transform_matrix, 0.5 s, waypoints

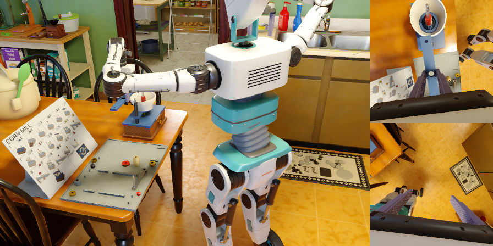R 364 -355 1215, 0 0 -100, 0 -100 0, 128. L 425 413 1031, 0 1 -100, -72 -70 0, 32. Base. Camera -1022 916 1732, 76 -43 -49, -51 -86 -3
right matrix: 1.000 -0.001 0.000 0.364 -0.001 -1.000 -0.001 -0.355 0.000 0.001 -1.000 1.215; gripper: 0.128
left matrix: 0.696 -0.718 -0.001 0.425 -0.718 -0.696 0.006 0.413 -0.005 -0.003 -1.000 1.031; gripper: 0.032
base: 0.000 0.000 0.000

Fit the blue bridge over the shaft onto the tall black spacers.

right matrix: 1.000 -0.001 0.000 0.364 -0.001 -1.000 0.000 -0.355 0.000 0.000 -1.000 1.215
left matrix: 0.685 -0.729 -0.003 0.548 -0.729 -0.685 -0.003 0.261 0.000 0.004 -1.000 1.043; gripper: 0.000
